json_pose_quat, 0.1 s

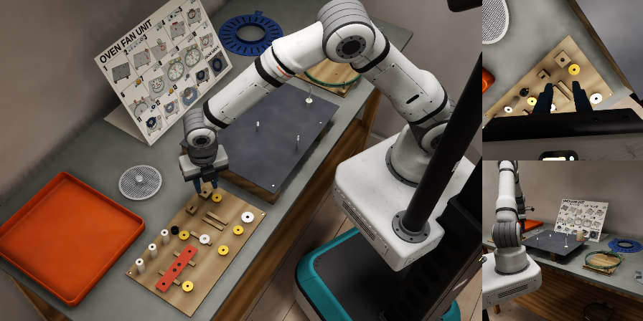R 286 511 101, 0 -1 -100, -18 -98 1, 32. Base. Camera -401 826 1170, 52 -32 -79, -52 -85 0
{"arm": {"position": [0.286, 0.511, 0.101], "rotation": [0.005, 0.996, -0.092, 0.001], "gripper": 0.032}, "base": [0.000, 0.000, 0.000]}

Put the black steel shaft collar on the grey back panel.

{"arm": {"position": [0.264, 0.562, 0.086], "rotation": [0.001, 0.991, -0.133, 0.000]}, "base": [0.000, 0.000, 0.001]}
